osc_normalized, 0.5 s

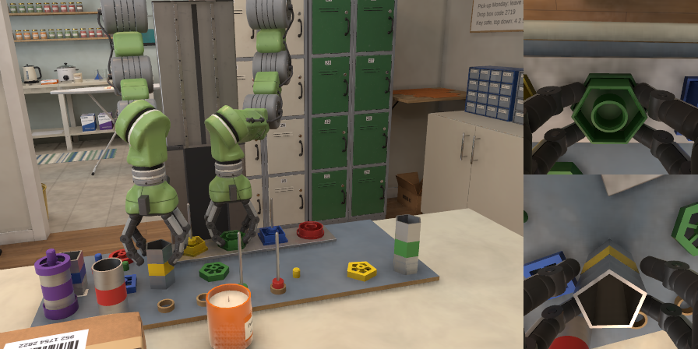R 571 -166 938, 0 1 -100, 31 95 1, 48, tips 18 -32 147, 18 32 147, -18 32 147, -18 -31 147. L 456 -1 902, 0 0 -100, 1 100 0, 37, tips 19 25 147, 18 -28 146, -18 -28 146, -18 26 146. Base. Camera 1380 -141 1335, -93 21 -30, 23 97 -3

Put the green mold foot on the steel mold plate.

[-0.004, 0.002, -0.006, 0.001, 0.002, -0.014, 0.41, 0.000, 0.032, 0.000, 0.000, -0.038, 0.000, 0.000, -0.032, 0.000, 0.000, 0.033, 0.000, -0.001, 0.000, 0.006, 0.000, 0.000, 0.000, 0.63, 0.004, 0.070, 0.017, 0.000, -0.084, 0.025, 0.000, -0.084, 0.024, 0.000, 0.085, 0.028, 0.000, 0.000, 0.000]
